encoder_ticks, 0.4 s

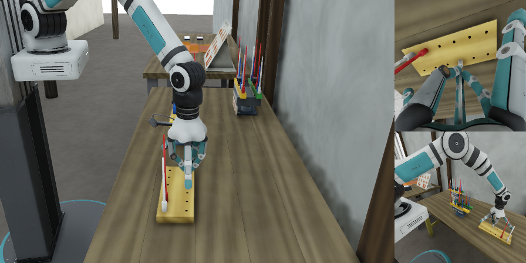R joints 48 55 80 0 45 -58, 481 -465 84, 0 0 -100, 98 18 0, 2, tips 0 -9 147, 109 -36 132, 6 8 147, -6 7 148, -112 -36 130. Torso joints 714. Base. Camera 361 -1269 561, 16 89 -42, 98 -17 2
2592,2672,2956,2048,2561,1385,2,0,-9,147,109,-36,132,6,8,147,-6,7,148,-112,-36,130,714,0,0,2048

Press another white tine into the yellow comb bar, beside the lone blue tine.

2593,2656,2961,2047,2574,1386,0,0,-6,144,107,-35,134,3,5,145,-3,4,145,-102,-33,137,714,0,0,2048
